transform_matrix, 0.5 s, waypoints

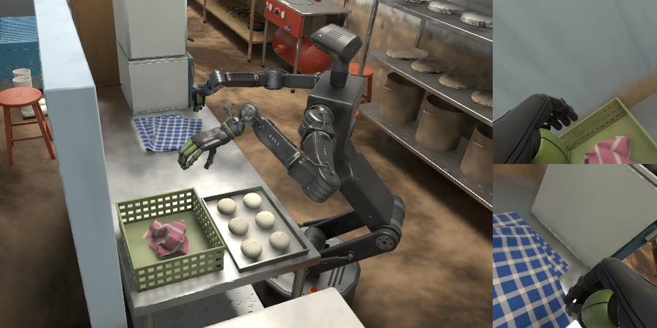R 651 -63 881, 11 2 -99, 87 -48 8, 0, tips 14 44 124, 22 52 126, 4 50 125, -13 51 121, -27 53 109. L 321 591 1062, 24 23 -94, -66 -67 -33, 68, tips 15 -5 124, 21 -88 125, 4 -88 125, -12 -88 121, -28 -90 109. Camera -194 1588 1804, 28 -79 -55, -93 -37 7
right matrix: 0.479 0.871 0.107 0.651 0.875 -0.484 0.024 -0.063 0.072 0.082 -0.994 0.881; gripper: 0.000; thumb: 0.014 0.044 0.124; index: 0.022 0.052 0.126; middle: 0.004 0.050 0.125; ring: -0.013 0.051 0.121; little: -0.027 0.053 0.109
left matrix: 0.709 -0.664 0.237 0.321 -0.705 -0.670 0.233 0.591 0.004 -0.332 -0.943 1.062; gripper: 0.068; thumb: 0.015 -0.005 0.124; index: 0.021 -0.088 0.125; middle: 0.004 -0.088 0.125; ring: -0.012 -0.088 0.121; little: -0.028 -0.090 0.109

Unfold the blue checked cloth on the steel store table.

right matrix: 0.509 0.857 0.079 0.656 0.860 -0.510 0.002 -0.061 0.042 0.066 -0.997 0.875; gripper: 0.067; thumb: 0.014 0.003 0.124; index: 0.022 0.089 0.126; middle: 0.004 0.090 0.125; ring: -0.013 0.085 0.123; little: -0.030 0.088 0.110
left matrix: 0.709 -0.664 0.238 0.321 -0.705 -0.669 0.233 0.592 0.004 -0.333 -0.943 1.062; ring: -0.012 -0.089 0.121
